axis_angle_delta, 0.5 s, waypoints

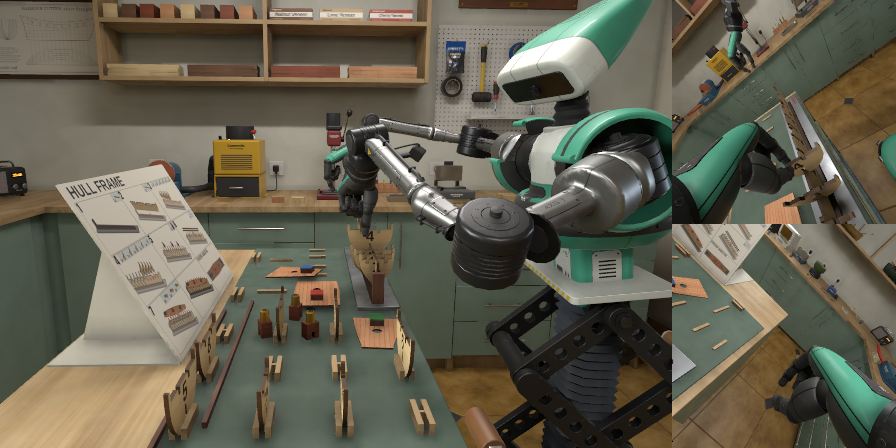R 547 -438 173, 0 0 -100, 96 28 0, 5, tips 15 33 124, 16 61 125, 6 43 74, -10 40 66, -22 39 60. L 456 3 134, 0 -4 -100, -19 98 -4, 0, tips 16 -39 124, 17 -54 125, 7 -45 63, -10 -43 56, -22 -41 51. Base. Camera 442 970 335, 8 -98 -19, -100 -8 1

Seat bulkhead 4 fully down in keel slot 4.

right position: -0.1 0.0 0.0; gripper: 0.6; thumb: 0.0 -0.1 0.0; index: 0.0 0.0 -0.1; middle: 0.0 0.0 0.0; ring: 0.0 0.0 -0.1; little: 0.0 0.0 0.0
left position: 0.0 0.0 -2.4; rotation: -0.86 -0.16 0.48 0.9; gripper: 0.0; thumb: 0.2 -1.2 -0.4; index: 0.2 1.2 -0.4; middle: 0.0 0.0 0.0; ring: 0.0 0.0 0.0; little: 0.0 0.0 0.0
base: 0.0 0.0 0.0
